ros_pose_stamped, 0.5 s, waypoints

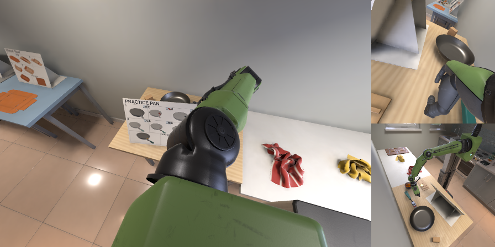R 68 -636 53, -14 18 -97, 98 -14 -17, 23, tips 17 21 107, 16 73 108, 7 44 74, -10 40 66. Base. Head -74 56. Camera 69 -69 758, 15 -54 -83, -96 -27 0
pose: {position: {x: 0.0681, y: -0.6360, z: 0.0527}, orientation: {x: -0.754, y: -0.646, z: -0.003, w: 0.114}}
gripper: {position: 0.0230}
thumb: {thumb_x: 0.0166, thumb_y: 0.0205, thumb_z: 0.1065}
index: {index_x: 0.0164, index_y: 0.0733, index_z: 0.1077}
middle: {middle_x: 0.0066, middle_y: 0.0438, middle_z: 0.0744}
ring: {ring_x: -0.0099, ring_y: 0.0403, ring_z: 0.0659}
base: {forward: 0.0000, left: 0.0000, turn_left: 0.000}
head: {pan: -1.300, tilt: 0.970}

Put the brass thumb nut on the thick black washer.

pose: {position: {x: 0.0677, y: -0.6356, z: 0.0997}, orientation: {x: -0.755, y: -0.646, z: -0.003, w: 0.114}}
gripper: {position: 0.0236}
thumb: {thumb_x: 0.0165, thumb_y: 0.0205, thumb_z: 0.1070}
index: {index_x: 0.0163, index_y: 0.0741, index_z: 0.1077}
middle: {middle_x: 0.0066, middle_y: 0.0439, middle_z: 0.0741}
ring: {ring_x: -0.0099, ring_y: 0.0403, ring_z: 0.0660}
